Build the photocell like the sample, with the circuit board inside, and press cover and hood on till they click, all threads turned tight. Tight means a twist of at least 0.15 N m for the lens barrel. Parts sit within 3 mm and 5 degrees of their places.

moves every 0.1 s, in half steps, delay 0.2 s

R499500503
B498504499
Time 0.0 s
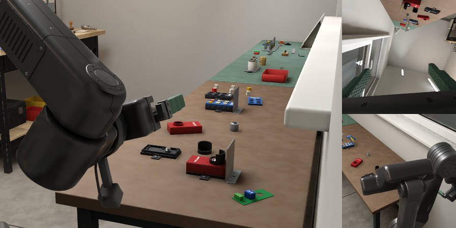C516 R489550425535507593411532531110e424474413

B494513498
B489525496
B483538494
B479547492
B476553491
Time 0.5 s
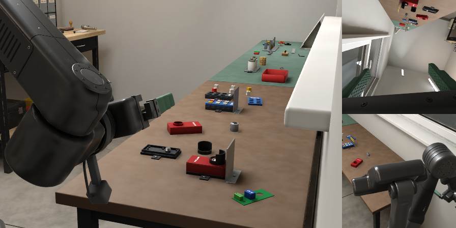C516 R481550431536507593411532532110e415474420

B475556490
B475556490
B477552491
B480546492
R502500499 B484536494
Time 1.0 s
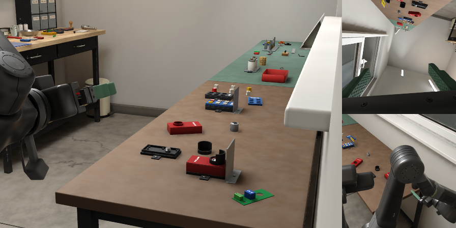C516 R456550449539507592412532535110e391474440

B488525496
B494512498
B500506499
B505510498
B509521497
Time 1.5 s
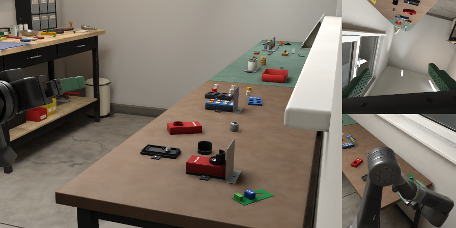C516 R447550456541507591413532537110e381474448

B512532497
B515541496
B518548495
B521554494
B523558493
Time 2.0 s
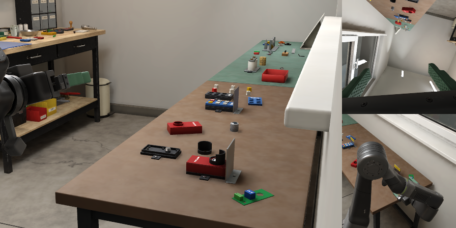C516 R447550474542507591413532538110e381474467

B524561493
B524563493
B524563493
B523561493
B522557494
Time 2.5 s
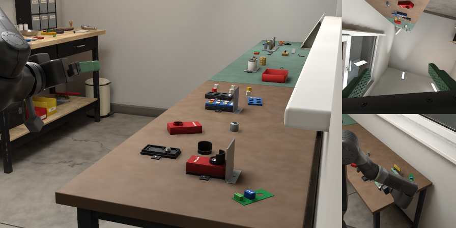C516 R447550507544507589414532540110e381474501

B520552495
B517545495
B514537496
B511528497
B507519498
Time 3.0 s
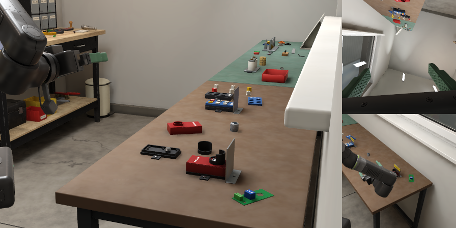C516 R447550533546507588415532542110e381474529

B503509499
hold
hold
hold
hold
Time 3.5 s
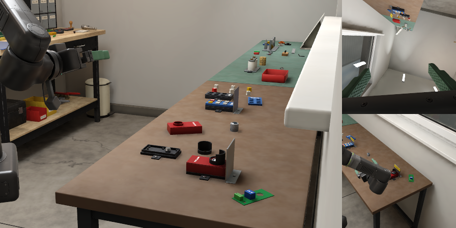C516 R447550538546507588415532542110e381474534

R507502500495500496500
R517506494488502488500
R532514488479502480500
R544520483468502475500
R557524478460502468500
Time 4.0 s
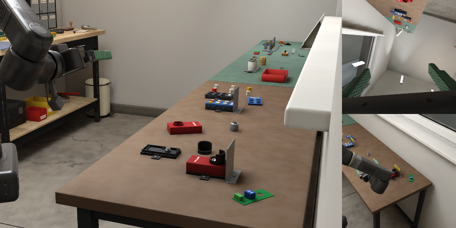C516 R451551536548510587419543540110e383475533

R566528474455502464500
R571530471451500462500
R570530469450496463472
R569530470449494465500
R569532470450492467460
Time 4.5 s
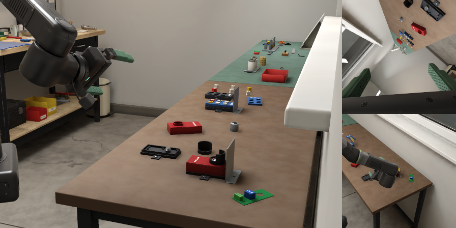C516 R469559529554529579439578513110e389477531

R569534470448490468460
R570536469446488469460
R570536469448486471460
R569538468447484474460
R569540468448482475500
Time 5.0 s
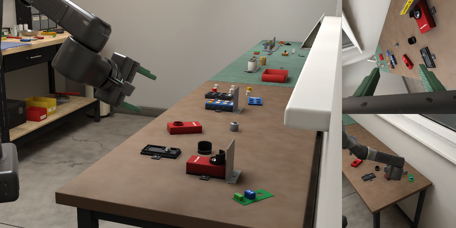C516 R488569520557548567466588467055e399481528

R569540468446478476500
R571544467447476478500
R571544467448474483500
R571546467449470484500
R571548467450468486500
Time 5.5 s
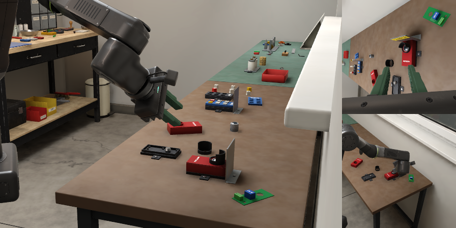C516 R507580510555565552495565424034e413487526

R570552465449466489500
R570550465450464490500
R571552467454462493500
R570552465456462496500
R563548469460464499500
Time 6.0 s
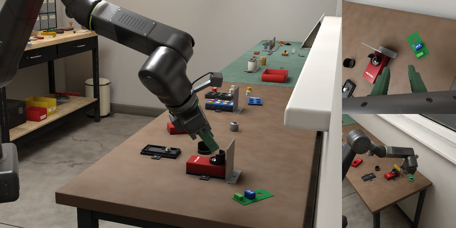C516 R527594501548580536529524407034e430501525

R554540473468468501500
R537528480478476502500
R521518488487484501500
R508506498493492500500
hold
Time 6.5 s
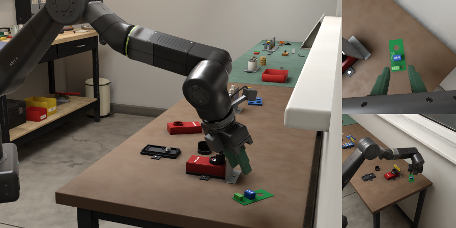C516 R540604494539588526554501416034e443515524

R498498501
R497498499
hold
hold
R497496502
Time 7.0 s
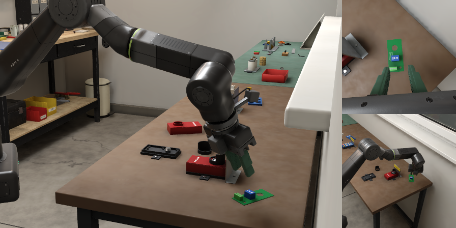C516 R541605494539588525554500416034e444515524

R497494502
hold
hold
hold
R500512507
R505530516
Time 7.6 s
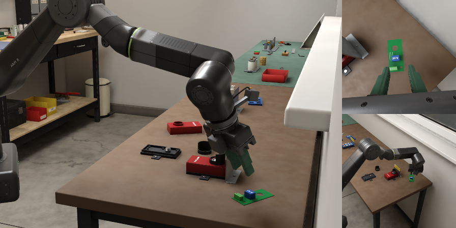C516 R541604494539588525554500416034e444515524

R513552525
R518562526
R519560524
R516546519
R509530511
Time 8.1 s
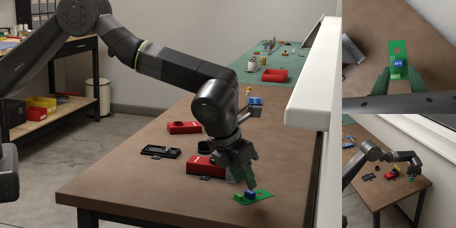C516 R545618500539589525554500416034e449522525

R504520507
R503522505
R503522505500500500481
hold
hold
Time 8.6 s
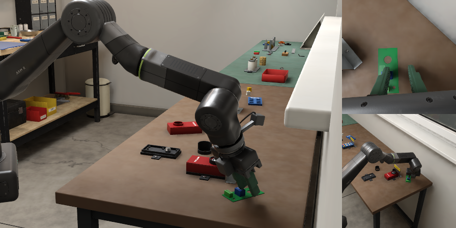C516 R546619501540588526554500416034e451524525

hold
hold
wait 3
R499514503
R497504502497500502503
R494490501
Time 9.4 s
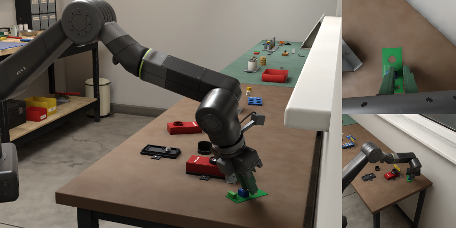C516 R547619501540588526554500416015e451524526

R487474501498502501514
R475466501500504500500
R463472501500504500519
R465484500500504500500
R475490501500504500500
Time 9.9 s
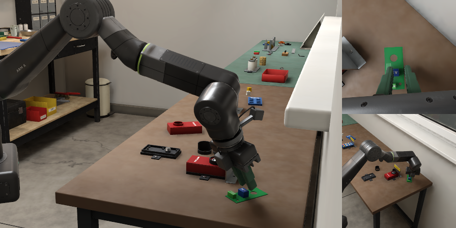C516 R543615501540588525553500415034e447518527

R487496501
hold
hold
hold
R499502503
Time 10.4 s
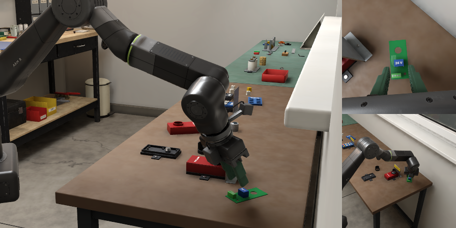C516 R539614501540588524551500414034e445515527

R502508503
R506516506
R510522508
R511524510
R510524508
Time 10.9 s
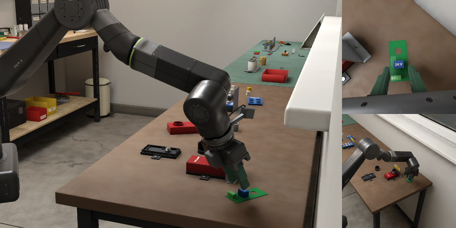C516 R541617502540589524551500414034e447517527

R509518507
R506514506
R502508503
R499502503
hold
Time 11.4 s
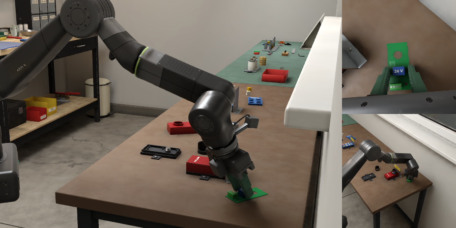C516 R543622504540589524551500414034e449521527

R497498502499500498481
hold
hold
hold
hold
hold
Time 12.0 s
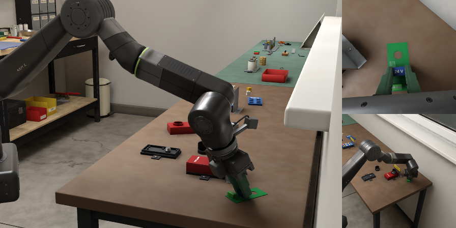C516 R543623504541588523551499414021e449521528

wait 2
R498486501
R496472505
R490450511500504500500
R484430519500506500500
R478408530500510500500
R470400539501514502500
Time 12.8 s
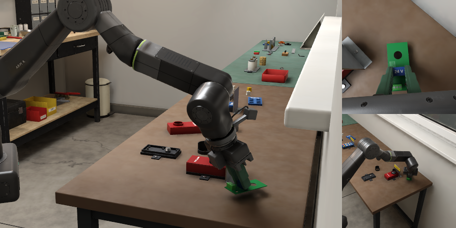C516 R542613506541588522549499413021e445514530

R459406552500518500500
R452420564500520500500
R443440576500526500500
R436462583500530500500
R431484591500532500500
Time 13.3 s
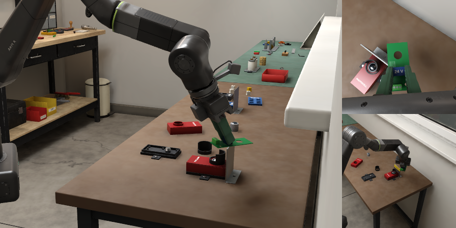C516 R531591520545588515532500405021e428494542

R429500592500532500500
R429518592500532500500
R431530591501532502500
R431540591501532502500
R431546588502530499500
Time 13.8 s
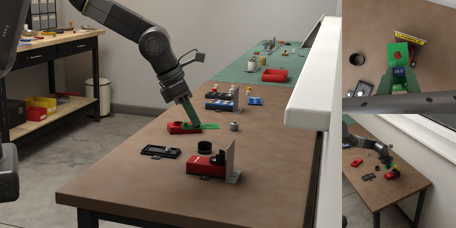C516 R513593545547588501503499400021e414483557

R436548583502530499500
R438548579502528499500
R443546572500526500500
R448542564502524499500
R461532547502518499500
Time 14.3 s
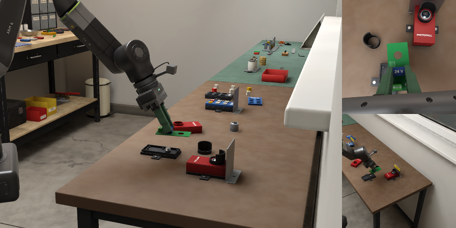C516 R496605567545588488477499403021e411483569

R474520530502512499500
R486510515
hold
R499500498500502500500
R499498498
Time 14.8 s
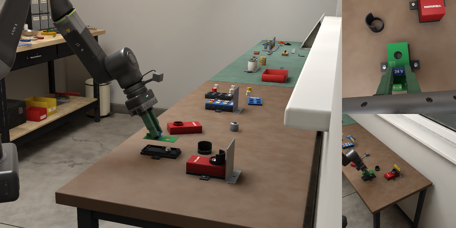C516 R490611575545588485468500405021e412485574

hold
hold
R499508498
R499520498
R499528498
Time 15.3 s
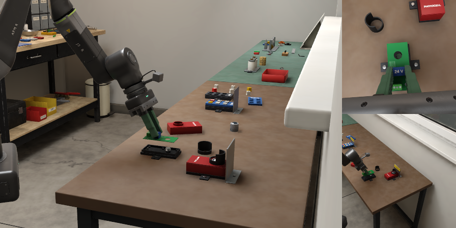C516 R490611574544588484467500406021e413485574

R499530498
R498526497
R499520498
R497512499
R497506499
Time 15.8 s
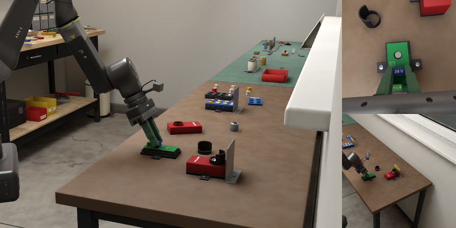C516 R490619574544588484467500406021e419489574

hold
hold
R497500499500500500512
R497498499
hold
hold
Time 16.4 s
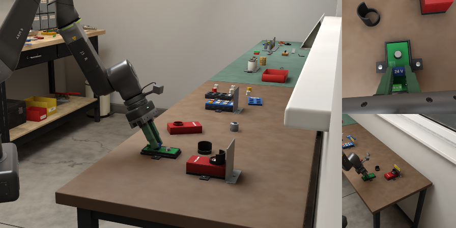C516 R490619574544588484467499406021e420489574

hold
R500496500
hold
hold
hold
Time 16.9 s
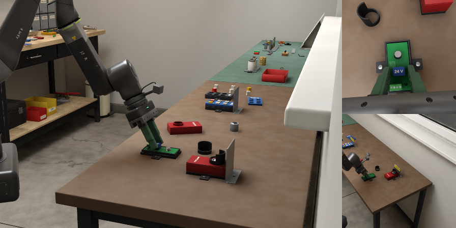C516 R490619574544588484467499406033e420489574

hold
hold
R499500498
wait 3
R494490501
R493480504500498500500
R502466515500494500500
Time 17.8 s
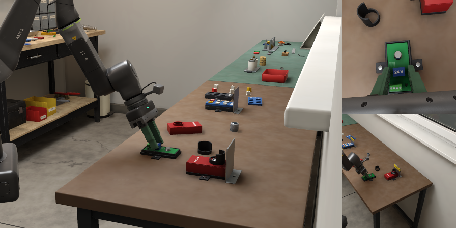C516 R490619574544588484467499406033e419489574

R515456528500490500503
R537450546501484502500
R556450558501476502508
R573458571501470502500
R582468574500468500505
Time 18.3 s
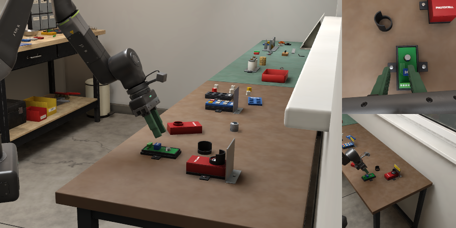C516 R495609582545589489477500403041e413486577

R587478579500466500500
R589484577500466500500
R590490579500464500500
R590494579500464500500
R589498577501466497500
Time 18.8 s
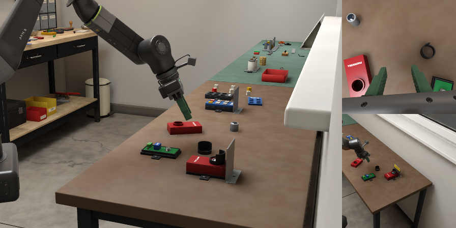C516 R518602602545589503507500400046e423494585

R587502576501466497500
R579504569501468497500
R566504559501474497500
R545502540501482497500
R529500525502488499500
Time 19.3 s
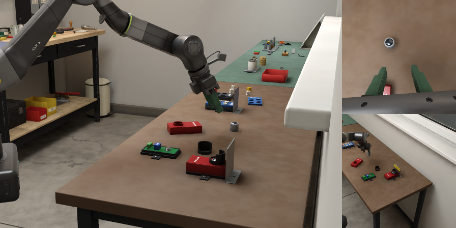C516 R541603623543589517537500407046e437510592

R513500511
hold
R499498498499500498500
hold
hold
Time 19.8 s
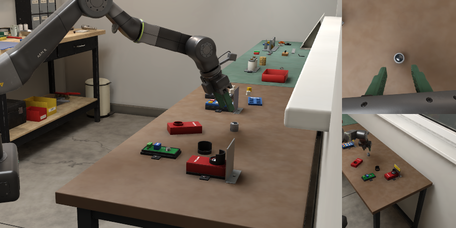C516 R547604628542588520543500410046e440514594

R504512502
R513530506
R522548510
R528556511
R523552512
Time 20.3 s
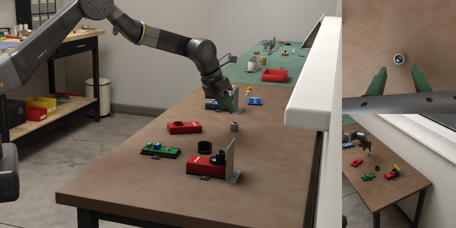C516 R549608629542588520543500410046e443520595

R517540509
R510524505
R505514501
R502504499
hold
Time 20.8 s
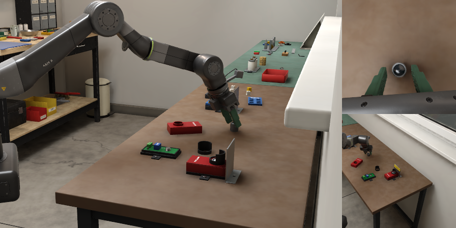C516 R555620631542588520543500410046e448529598

hold
R497498499500500500475
hold
hold
hold
hold
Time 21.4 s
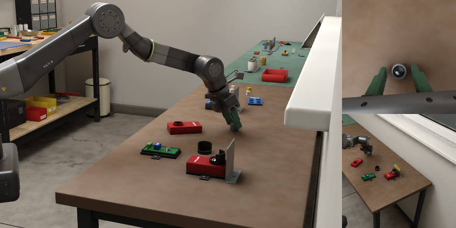C516 R555620631542588520543500410034e448529598

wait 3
R498488497
R493476492500498500500
R481458481500496500500
R469444467500494500500
R451436450500490500500
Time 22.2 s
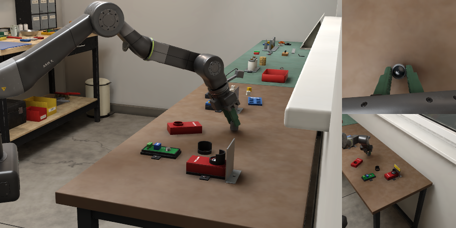C516 R554617630542588520544500410027e446525596

R435438434501486502500
R425450421501484502500
R419464416500482500500
R414478412498482501500
R410488409498480501500
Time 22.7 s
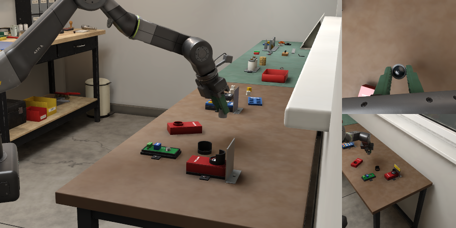C516 R538602614540588526554500416027e434503583

R410500409501480502500
R412508408501480502500
R413516410498482501500
R415522413498482501500
R423526423498484501500
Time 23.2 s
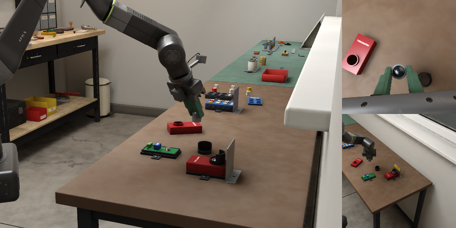C516 R515602590535588532568500427027e422489568

R435528434498486501500
R453522453500490500500
R471516471501494502500
R486506488
R495502496
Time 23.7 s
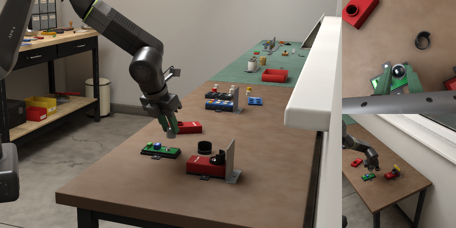C516 R499608573530588536577500436027e419487560

hold
hold
R498510501
R498524501
R498528501
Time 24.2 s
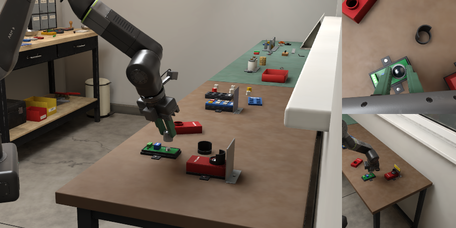C516 R498610572530588536577500436027e419487559

R498524501499500498500
R497516499
R497510499
hold
hold
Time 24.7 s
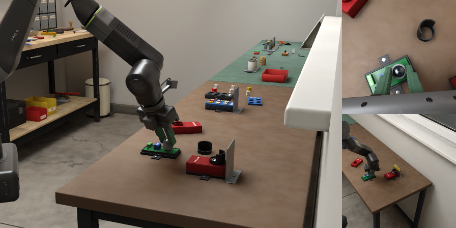C516 R498616572530588536577500436027e423489560

R498498501
hold
hold
hold
R498498501500500500513
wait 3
R497500499495500503500
R496502498485498514500
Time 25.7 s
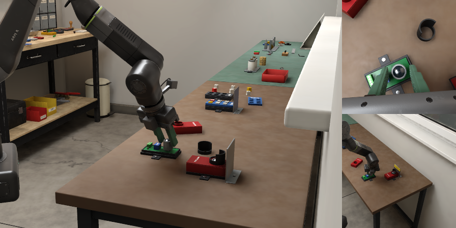C516 R498615572530588536577500436040e423489560

R497502499474498523500
R498500501464500529500
R497498499460502531500
R498496497464502529500
R497494495473500521482
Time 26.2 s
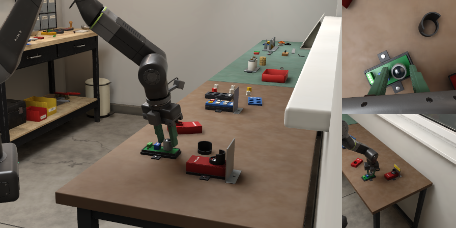C516 R497616572513598516578500437040e426492568

R496496498486500511500
hold
hold
hold
hold
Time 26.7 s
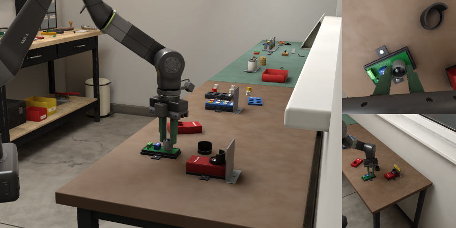C516 R497615571500600500577500437027e428495571

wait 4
R498502501
hold
hold
R498502501500542500500
R498504501500586500500
R498504501502604499500
R498504501502606499500
R498504501500606500500
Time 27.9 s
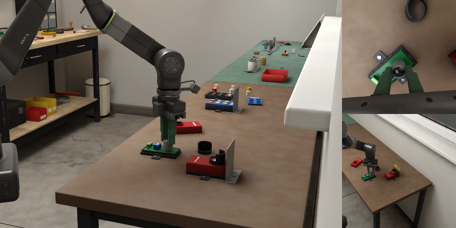C516 R497615571500600500538500407027e428495571

R498504501500606500500
R498504501500606500500
R498504501500606500500
R498504501500608500500
R498504501500608500500
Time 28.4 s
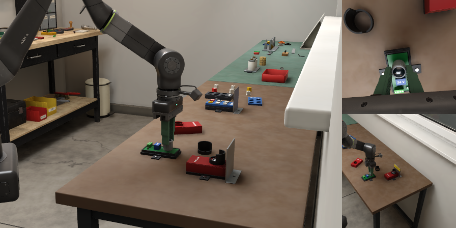C516 R497615571500600500445500417027e428495571

R498504501500606500500
R498504501500606500500
R498504501500606500500
R498504501500606500500
R498504501500606500500
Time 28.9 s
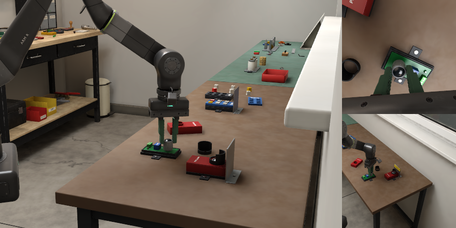C516 R497615571500600500400500499027e428495571

R498504501500606500500
R498504501500606500500
R497504499500600500500
R497504499500564500500
hold
